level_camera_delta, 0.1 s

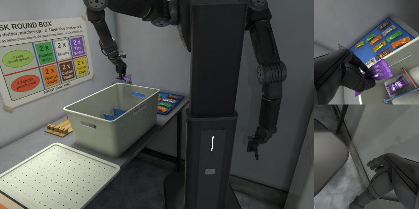R 502 745 956, 0 98 -21, -3 21 98, 81, tips 13 -10 103, 18 89 104, 3 90 105, -11 90 102, -24 88 86. L -205 340 1145, -4 99 -12, -32 -13 -94, 7, tips 13 -25 105, 13 -52 105, 6 -37 62, -8 -34 54, -18 -33 49. Base. Camera 1317, -1 41 91, 100 3 0

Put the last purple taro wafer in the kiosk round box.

R500500500500500500500t500500500i500500500m500500500r500500500l500500500 L498500493499500500498t500499500i500501499m500500499r500500500l500500499 B500500500
